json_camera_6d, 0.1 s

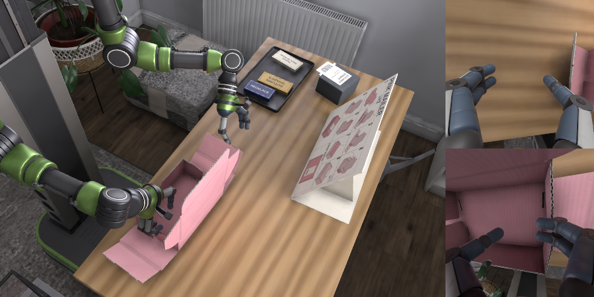R -167 198 1137, 24 51 83, -53 78 -33, 47, tips 0 -33 129, 12 31 131, -12 32 131. L 45 -53 1332, 25 80 55, -57 58 -58, 79, tips 0 49 145, 12 -48 146, -12 -47 146. Base. Camera 1900, 3 -60 -80
{"right": {"position": [-0.167, 0.198, 1.137], "rotation": [0.814, 0.360, -0.456, -0.528, 0.784, -0.325], "gripper": 0.047, "thumb": [0.000, -0.033, 0.129], "index": [0.012, 0.031, 0.131], "middle": [-0.012, 0.032, 0.131]}, "left": {"position": [0.045, -0.053, 1.332], "rotation": [0.779, 0.168, -0.604, -0.575, 0.578, -0.580], "gripper": 0.079, "thumb": [0.000, 0.049, 0.145], "index": [0.012, -0.048, 0.146], "middle": [-0.012, -0.047, 0.146]}, "base": [0.000, 0.000, 0.000]}

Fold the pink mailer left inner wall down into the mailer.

{"right": {"position": [-0.168, 0.199, 1.140], "rotation": [0.814, 0.362, -0.455, -0.527, 0.789, -0.314], "gripper": 0.048, "thumb": [0.000, -0.033, 0.130], "index": [0.012, 0.033, 0.131], "middle": [-0.012, 0.033, 0.132]}, "left": {"position": [0.033, -0.043, 1.314], "rotation": [0.779, 0.168, -0.605, -0.575, 0.579, -0.579], "gripper": 0.079, "thumb": [0.000, 0.048, 0.145], "index": [0.012, -0.048, 0.146], "middle": [-0.012, -0.047, 0.147]}, "base": [0.000, 0.000, 0.000]}
